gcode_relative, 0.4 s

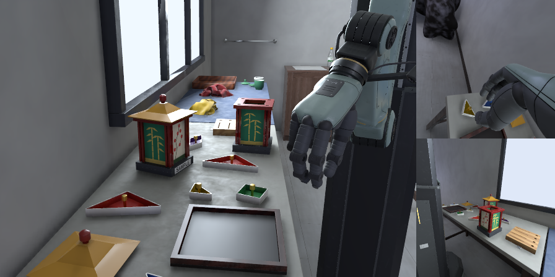R 503 -48 265, 2 -6 -100, 93 -36 4, 36, tips 19 28 149, 31 83 150, 8 84 150, -13 48 80. Base. Camera 1120 59 515, -84 -44 -30, -47 88 0

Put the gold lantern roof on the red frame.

G91 G1 X21.9 Y-83.4 Z-3.2 A-3.3 B1.5 C0.5 S35.8
